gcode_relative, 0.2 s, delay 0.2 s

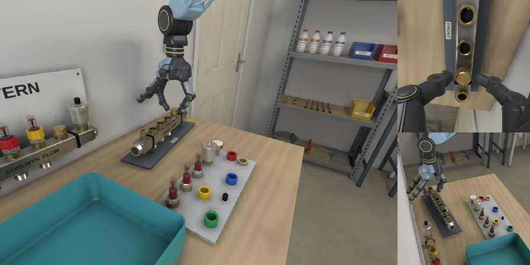R 876 -164 106, 0 -1 -100, 96 27 0, 37, tips 0 -31 176, 30 125 157, 0 29 178, -30 124 157. Camera 383 385 378, 50 -74 -45, -80 -59 7

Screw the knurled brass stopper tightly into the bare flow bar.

G91 G1 X-0.2 Y0.3 Z0.1 A0.4 B-0.1 C20.7 S36.8
